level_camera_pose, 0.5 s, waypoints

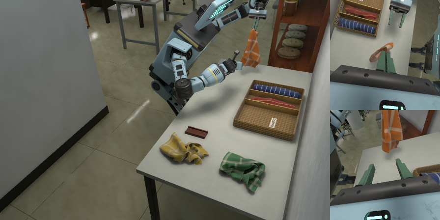R 415 853 1602, 44 38 81, 88 0 -47, 60. L 557 690 1777, -27 81 -52, -88 1 47, 2. Base. Camera 1825, -4 60 80, 100 7 0
R604713650544538581588500453060 L639672694473581448412501547002 B500500500

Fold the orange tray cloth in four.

R603713651544534583588499453060 L636662693468572438412501547000
